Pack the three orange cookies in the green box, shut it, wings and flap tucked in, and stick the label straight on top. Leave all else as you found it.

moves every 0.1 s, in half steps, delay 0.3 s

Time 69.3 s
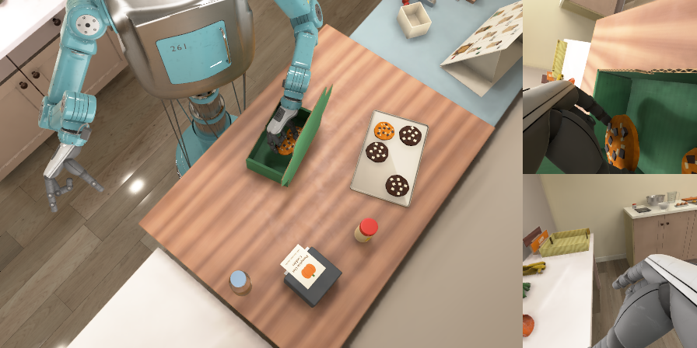C568 R380748336532567433410500456072t515488623i515605624m506544575e346769407 L511819402529588463578501562044t513494624i515416626m506455563e530784504

L503534493t500497500i500503500e483506497
L502518499t500501500i500499500e493502500
Li500499500
Lt500502500i500498500
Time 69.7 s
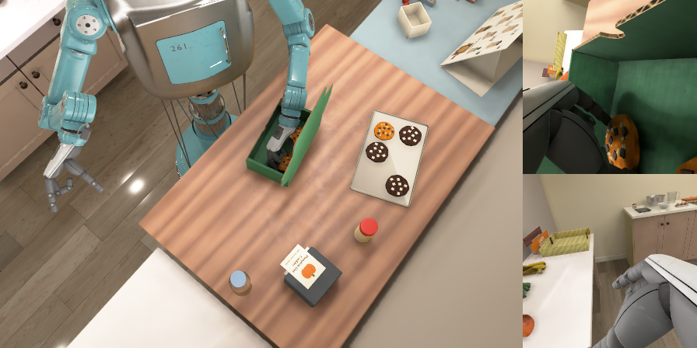C568 R380748336532567433410500456072t515488623i515605624m506544575e346769407 L511832395531587461576502564044t514494624i516416625m506455563e523787498

Lt500503500i500498500
Lt501506500i500494500m500500502
Lt502506500i500494500m500501505
Lt502505500m500500506
Lt502503500m500500506
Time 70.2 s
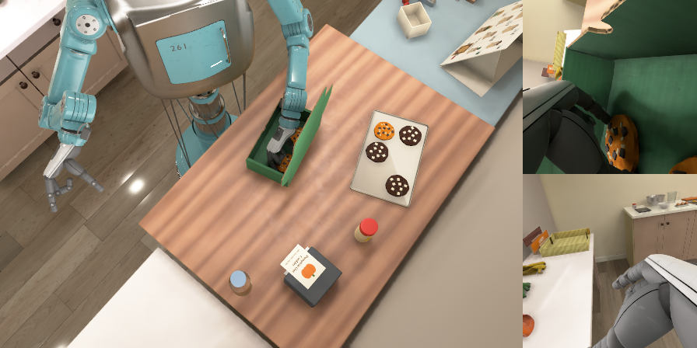C568 R380748336532567433410500456072t515488623i515605624m506544575e346769407 L511833395531587461576502564047t513496624i515413626m506455563e522788498

Lm500500506
Lt503501500m500501505
hold
hold
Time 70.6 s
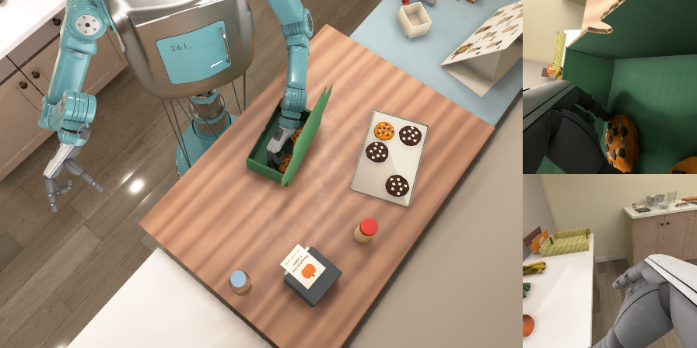C568 R380748336532567433410500456072t515488623i515605624m506544575e346769407 L511833395531587461576502564055t514502624i515407626m506456569e522788498

Lt503500501
hold
Lt503499501
Lt503499500
hold
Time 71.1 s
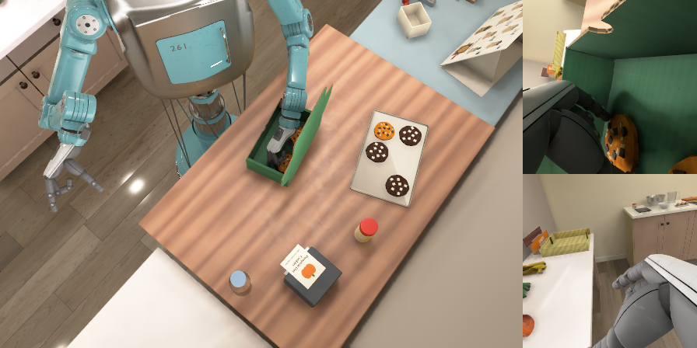C568 R380748336532567433410500456072t515488623i515605624m506544575e346769407 L511833395531587461576502564055t515502624i515407626m506457574e522788498

hold
Lt503499500
hold
Lt503498500
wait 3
Lt503498500
hold
Lt503497500
hold
hold
Lt503497501
hold
Lt503498501i500499500
L498488501t503500501i500498500
L499468506501500502500i500498500
L501440519503500501500t500501500
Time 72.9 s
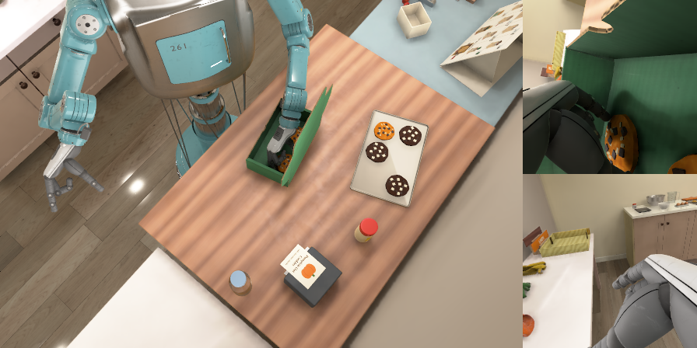C568 R380748336532567433410500456072t515488623i515605624m506544575e346769407 L511833395531587461576501564054t515501624i515407626m506457574e523788498

L500420536507502503500t498501500
L499420560512504504500
L502432583517506508500
L511448599520506508500e545464557
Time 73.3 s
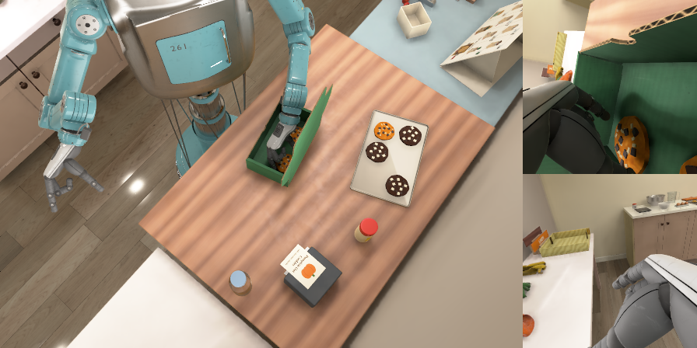C568 R380748336532567433410500456072t515488623i515605624m506544575e346769407 L511828396531587462576501564055t518501625i515405626m506457574e524787499

L518462606522506507500e543454568
L526474608521506506500e544442577
L535480606519504507500e541430583
L549484602518502505500e535424585
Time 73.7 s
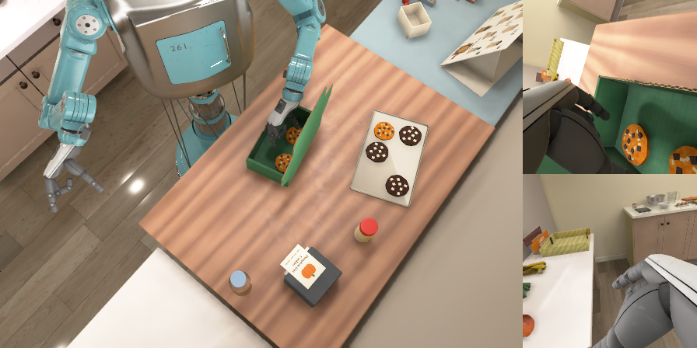C568 R380748336532567433410500456072t515488623i515605624m506544575e346770407 L511813410527591469578498562056t516502625i515405626m506457574e533781508

L562484596517500503500e521422582
L574484585514498503500e507428575
L584484579511496502500e491442566
L595488567508492502500
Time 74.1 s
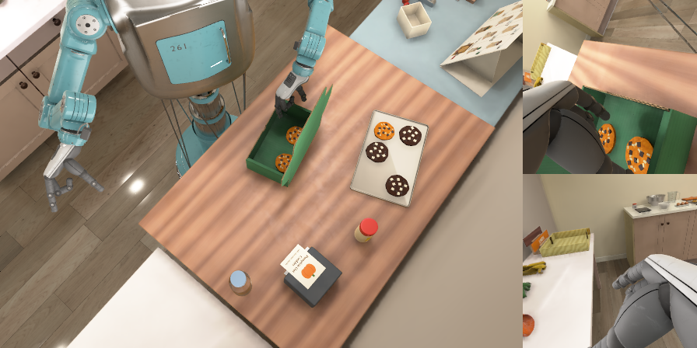C568 R380748336532567433410500456072t515488623i515605624m506544575e346770407 L519807436521596482581493559056t516502625i515405626m506457574e541767525

L604492555506488501500
L612498538504484499500
L615502522502478499500
L613510499501470497500
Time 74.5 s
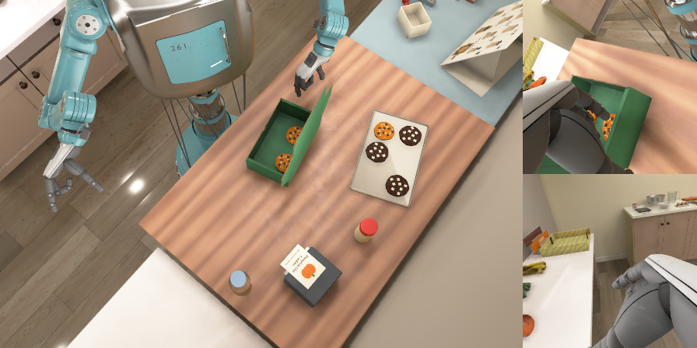C568 R380748336532567433410500456072t515488623i515605624m506544575e346769407 L535804452519598490579490560056t516502625i515405626m506457574e540755539

L605520481499464498500
L589526464499462498500
L574528453496462498500
L561528447496460498500
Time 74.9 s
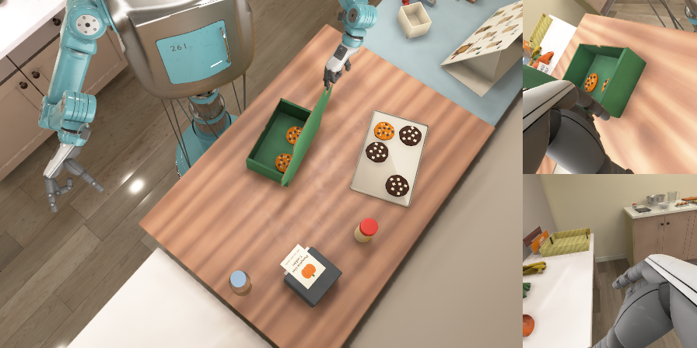C568 R380748336532567433410500456072t515488623i515605624m506544575e346769407 L558804457520598494569490571056t516502625i515405626m506457574e540754540

L553528446496460498500
L547526447496460498500
L540524449493460497500
L537522451493460497500
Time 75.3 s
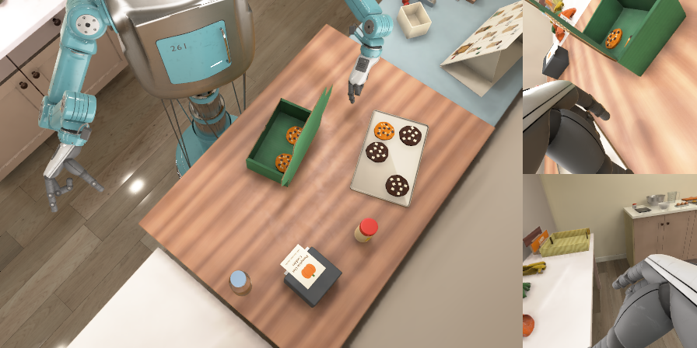C568 R380748336532567433410500456072t515488623i515605624m506544575e346769407 L573809450521598498550491586056t516502625i515405626m506457574e546756532

L535522452493460497500
L534518453492460496500
L533518456492460496500
L531516460494460494500
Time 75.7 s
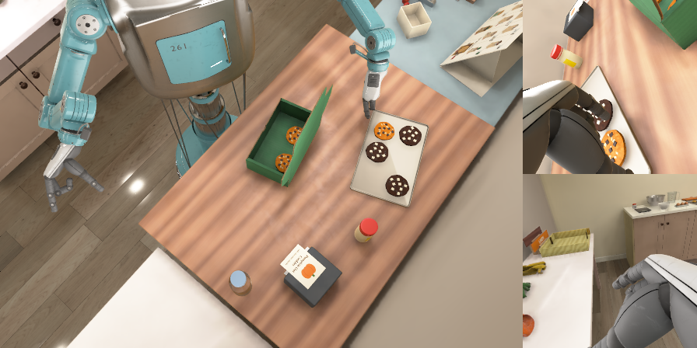C568 R380748336532567433410500456072t515488623i515605624m506544575e346769407 L584815438522597502520493598056t516502625i515405626m506457574e548760523

L530514463495462496500
L528510467495466496500
L524508472495470496500
L515506483495480496500
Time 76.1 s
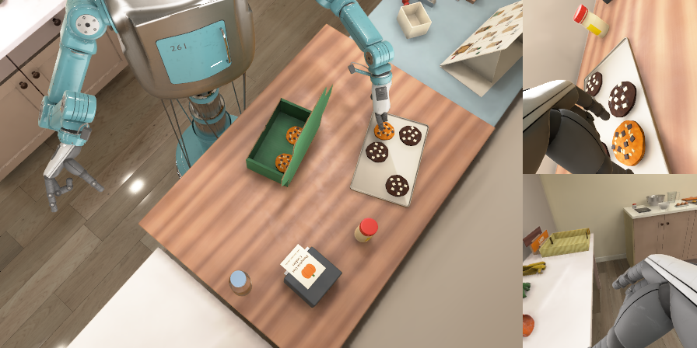C568 R380748336532567433410500456072t515488623i515605624m506544575e346769407 L591819429524597504491498600056t516502625i515405626m506457574e547767514

hold
hold
hold
hold
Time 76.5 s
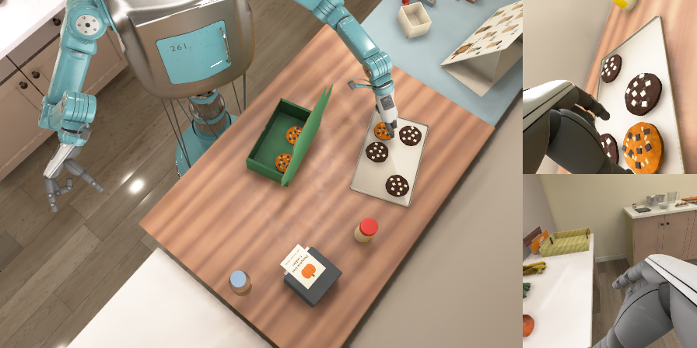C568 R380748336532567433410500456072t515488623i515605624m506544575e346769407 L596821423525597506470502595056t516502625i515405626m506457574e544773507

L499500498
hold
hold
hold
hold
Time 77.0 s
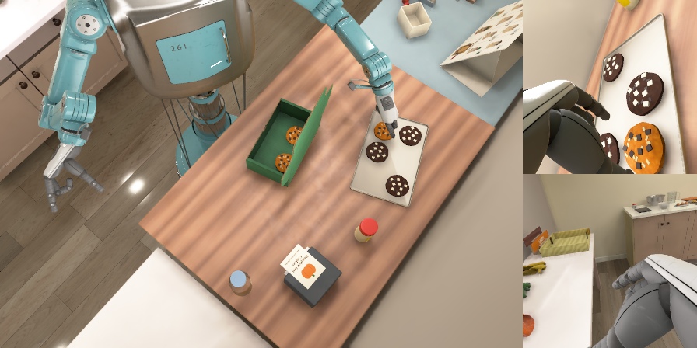C568 R380748336532567433410500456072t515488623i515605624m506544575e346769407 L596821423525597506469502595056t516502625i515405626m506457574e544773507

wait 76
L502514499
L505530497
L507544496
L505548497i500502500
L502544499t499497500i500504500
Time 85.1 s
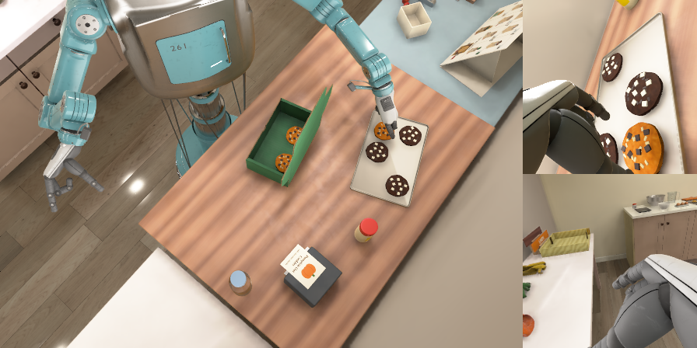C568 R380748336532567433410500456072t515488623i515605624m506544575e346769407 L597823423525597506469502595056t516502625i515405626m506457574e544773506

L500536500i500504500
L500522500i500504500
Lt500497500i500504500
Lt501496500i500504500
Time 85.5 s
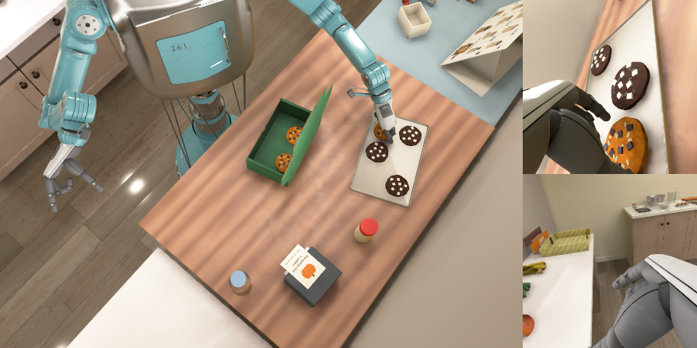C568 R380748336532567433410500456072t515488623i515605624m506544575e346769407 L597832423525597506469502595053t515500625i515408626m506457574e542775503

Li500504500
Lt501495500i500504500
Lt501494500i500505500
L501502502i500505500
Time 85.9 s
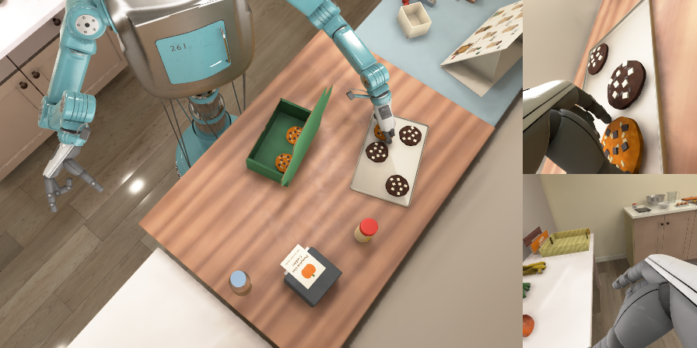C568 R380748336532567433410500456072t515488623i515605624m506544575e346769407 L597833422525597507469501595051t514501624i515413625m506457574e542776502

L501496502t501493501i500505500
L501484502t501493501i500505500
L500470500t500495501i500503500
L500456500500500500500t500492500i501507500m500500498
L500452500t500488500i501511499m500500497
L500468500m500500497
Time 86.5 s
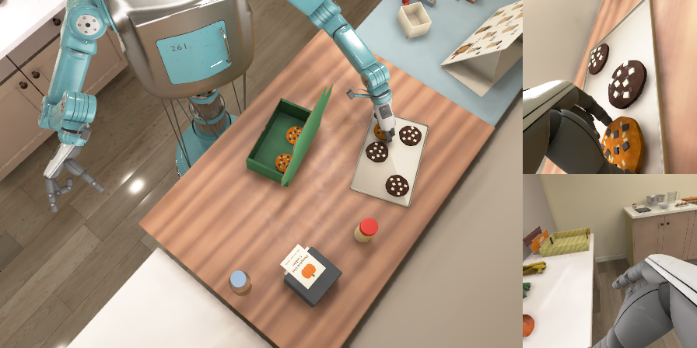C568 R380748336532567433410500456072t515488623i515605624m506544575e346769407 L598831423525597506469502595046t515497624i515416625m506457574e542775503

L500488500i501512499m500500497
Lm500500497
Lm500500497
hold
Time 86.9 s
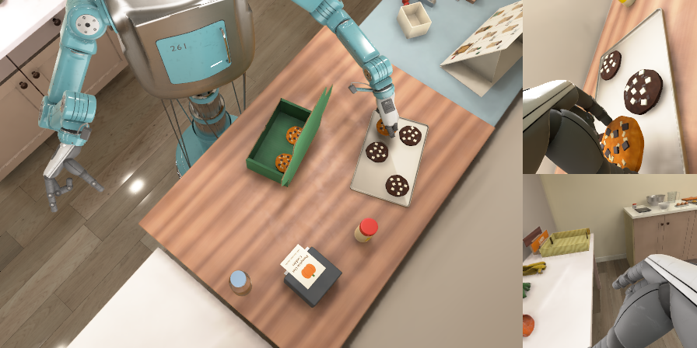C568 R380748336532567433410500456072t515488623i515605624m506544575e346769407 L598824423525596506469502595044t515496624i515417625m506457572e544773505

Lm500500497
hold
hold
Lm500500497
hold
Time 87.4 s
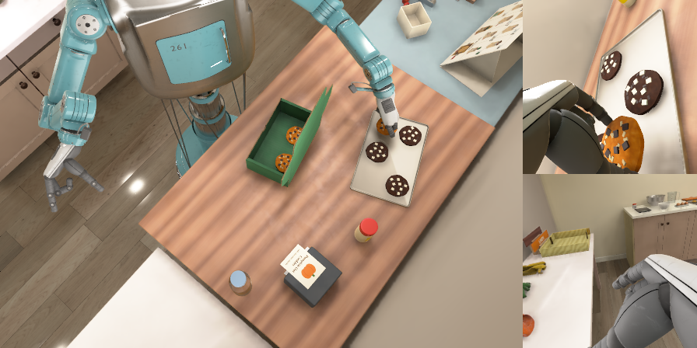C568 R380748336532567433410500456072t515488623i515605624m506544575e346769407 L597823423525597506469502595044t515496624i516417625m506457567e544773505

hold
Lm500499499
hold
hold
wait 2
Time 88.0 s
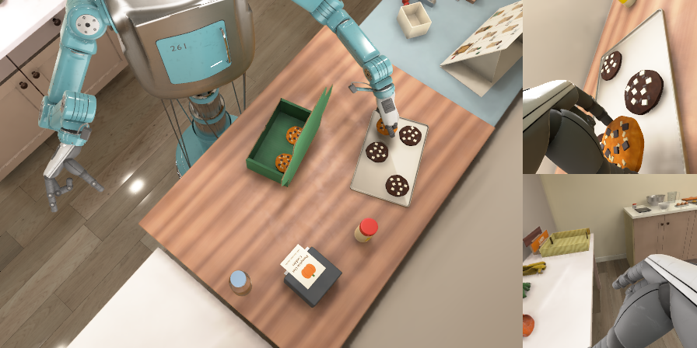C568 R380748336532567433410500456072t515488623i515605624m506544575e346769407 L597823423525597506469502595044t515496624i516417625m506456563e544773505

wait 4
L498496501
L494484509501504502500
L487472521502508503500
L472466545504516507500
L455464566507524510500e504468574
L441468580508530512500
L431474584509534511500
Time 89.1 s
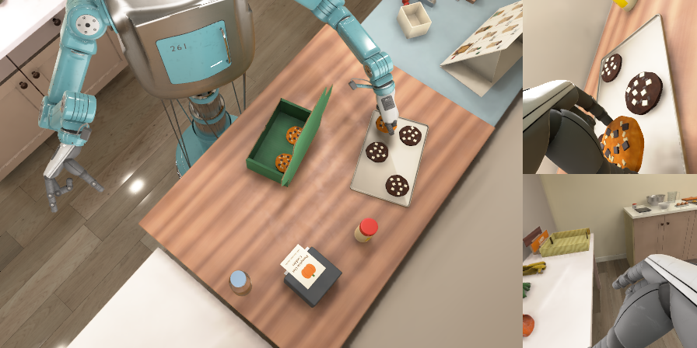C568 R380748336532567433410500456072t515488623i515605624m506544575e346769407 L596820424524597506472501596045t515496624i516417625m506456563e545772508

L424478584508534509500
L419482580508534509500
L413484575508534509500
L407482567507534507500t499490500
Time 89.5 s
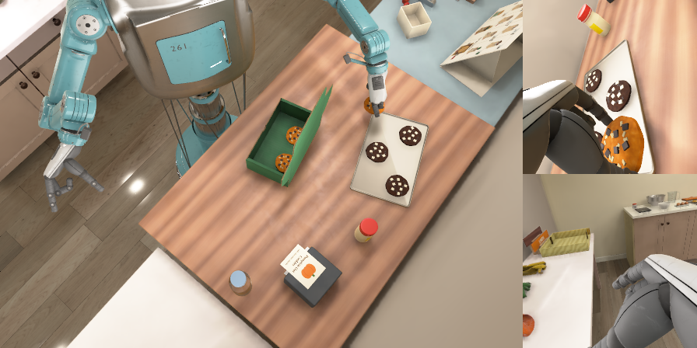C568 R380748336532567433410500456072t515488623i515605624m506544575e346770406 L584814440519598507492495600045t515496624i516417625m506456563e544764525

L401482557506534506500
L397484544505534504500
L394486521502534503500
L391486496502534503500
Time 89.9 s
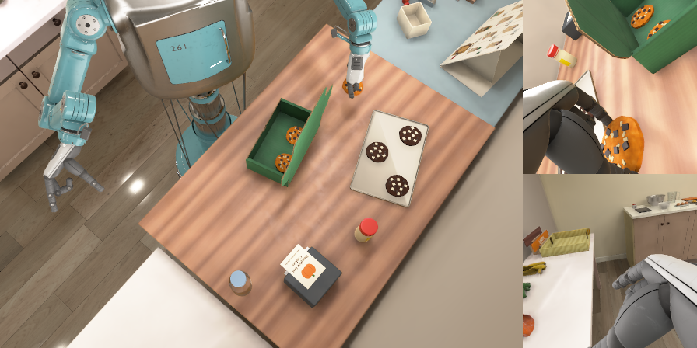C568 R380748336532567433410500456072t515488623i515605624m506544575e346770407 L566810455516598507517490598045t515496624i516417625m506456563e537758540

L403488459501530502500
L421492428500524500500e553522443
L436498408497518499500e563534417
L445502400496512501500e555540403
